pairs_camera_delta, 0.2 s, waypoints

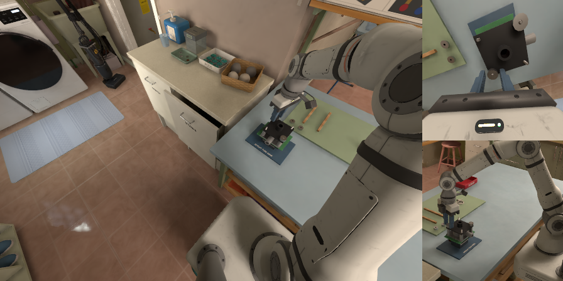R 281 -104 648, 0 53 85, -85 44 -28, 33. Base. Camera 626, 0 -53 -85

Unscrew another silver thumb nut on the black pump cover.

position x=+0 y=+2 z=+3 grip=-16 | base forward=+0 left=+0 turn_left=+0.0
